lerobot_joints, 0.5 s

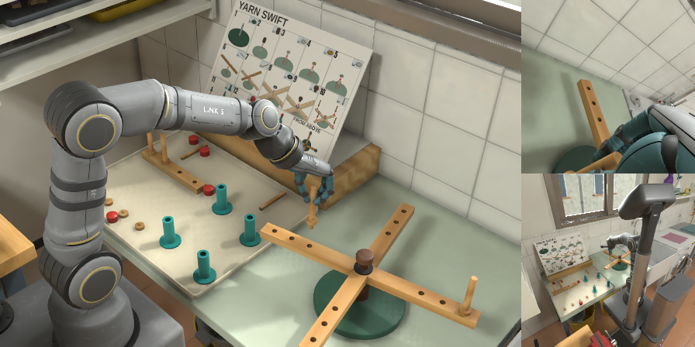R joints 3 4 -7 114 -34 34 56, 487 -120 200, 1 0 -100, 74 -67 1, 4, tips 13 29 104, 17 48 106, 4 44 104. Torso joints 579. Base. Camera -265 -717 991, 57 56 -61, 70 -72 0
{"j1.pos": 2.7, "j2.pos": 3.7, "j3.pos": -7.2, "j4.pos": 113.5, "j5.pos": -33.9, "j6.pos": 34.5, "j7.pos": 56.1, "grip.pos": 5, "thumb_x.pos": 12.9, "thumb_y.pos": 29.1, "thumb_z.pos": 104.3, "index_x.pos": 17.0, "index_y.pos": 47.7, "index_z.pos": 105.6, "middle_x.pos": 3.5, "middle_y.pos": 43.6, "middle_z.pos": 104.0, "t1.pos": 578.7, "forward.pos": 0.0, "left.pos": 0.0, "turn_left.pos": 0.0}

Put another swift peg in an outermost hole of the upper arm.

{"j1.pos": 13.1, "j2.pos": -7.2, "j3.pos": -21.5, "j4.pos": 122.9, "j5.pos": -13.4, "j6.pos": 26.8, "j7.pos": 16.2, "grip.pos": 0, "thumb_x.pos": 14.9, "thumb_y.pos": 38.8, "thumb_z.pos": 101.4, "index_x.pos": 16.9, "index_y.pos": 38.8, "index_z.pos": 102.5, "middle_x.pos": 3.7, "middle_y.pos": 42.6, "middle_z.pos": 104.4, "t1.pos": 578.6, "forward.pos": 0.0, "left.pos": -0.1, "turn_left.pos": 0.0}
